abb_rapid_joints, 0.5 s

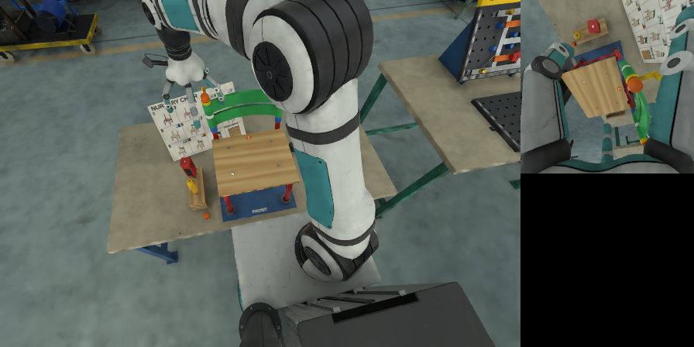R joints -27 22 88 0 70 99, 563 260 530, 1 0 -100, 31 -95 0, 149, tips 0 -82 147, 113 -37 129, 49 67 147, -49 67 147, -112 -36 130. Torso joints 804. Base. Head -12 62. Camera 6 175 1031, 46 -10 -88, -21 -98 0
MoveAbsJ [-27.3,22.0,87.9,-0.1,69.6,99.5], vmax, fine, tool0;
g_MoveTo 149.2;
Set_thumb [0.0,-82.2,146.6];
Set_index [112.6,-36.7,129.4];
Set_middle [48.6,66.8,147.0];
Set_ring [-48.7,67.1,146.7];
Set_little [-112.1,-36.1,129.8];
Set_torso [804.2];
Set_base [0.0,0.0,0.0];
Set_head [-12.1,62.0];

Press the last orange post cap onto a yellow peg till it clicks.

MoveAbsJ [-36.9,18.0,102.4,0.2,61.7,109.0], vmax, fine, tool0;
g_MoveTo 123.1;
Set_thumb [0.0,-69.1,146.8];
Set_index [113.0,-36.3,129.3];
Set_middle [40.5,56.3,147.0];
Set_ring [-39.1,54.0,146.7];
Set_little [-112.4,-36.3,129.4];
Set_base [0.0,-0.1,0.0];
Set_head [-11.9,62.0];
